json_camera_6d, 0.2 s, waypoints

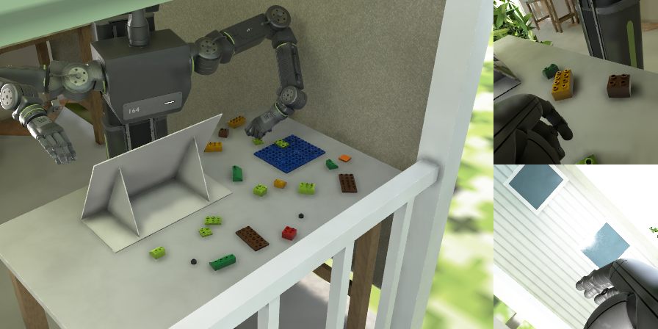R -434 -13 1404, 34 93 16, 58 -7 -81, 81, tips 13 -10 103, 18 89 104, 3 90 105, -11 90 102, -24 88 86. L 38 -107 2079, -16 60 79, 91 -22 35, 25, tips 13 -13 90, 13 -65 92, 5 -37 63, -8 -34 55, -18 -33 50. Base. Camera 1077, 0 -84 -55
{"right": {"position": [-0.434, -0.013, 1.404], "rotation": [0.739, -0.371, 0.563, 0.582, -0.070, -0.810], "gripper": 0.081, "thumb": [0.013, -0.010, 0.103], "index": [0.018, 0.089, 0.104], "middle": [0.003, 0.090, 0.105], "ring": [-0.011, 0.090, 0.102], "little": [-0.024, 0.088, 0.086]}, "left": {"position": [0.038, -0.107, 2.079], "rotation": [-0.385, -0.771, 0.507, 0.909, -0.224, 0.351], "gripper": 0.025, "thumb": [0.013, -0.013, 0.090], "index": [0.013, -0.065, 0.092], "middle": [0.005, -0.037, 0.063], "ring": [-0.008, -0.034, 0.055], "little": [-0.018, -0.033, 0.050]}, "base": [0.000, 0.000, 0.000]}

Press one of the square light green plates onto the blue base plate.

{"right": {"position": [-0.434, -0.013, 1.404], "rotation": [0.739, -0.371, 0.562, 0.581, -0.070, -0.811], "gripper": 0.081, "thumb": [0.013, -0.010, 0.103], "index": [0.018, 0.089, 0.104], "middle": [0.003, 0.090, 0.105], "ring": [-0.011, 0.090, 0.102], "little": [-0.024, 0.088, 0.086]}, "left": {"position": [0.038, -0.085, 2.095], "rotation": [-0.378, -0.773, 0.509, 0.913, -0.219, 0.344], "gripper": 0.025, "thumb": [0.013, -0.013, 0.090], "index": [0.014, -0.066, 0.092], "middle": [0.005, -0.037, 0.063], "ring": [-0.008, -0.034, 0.055], "little": [-0.018, -0.033, 0.050]}, "base": [0.000, 0.000, 0.000]}
